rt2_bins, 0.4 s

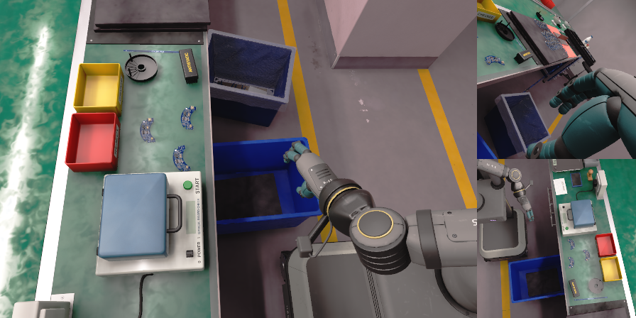R 251 361 199, 27 3 -96, 92 27 27, 47, tips 13 11 105, 18 70 106, 3 72 105. Camera 48 527 745, 40 -11 -91, -7 -99 9

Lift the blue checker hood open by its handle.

0 113 166 114 125 88 166 99 128 121 128 128 130 128 128 128 128
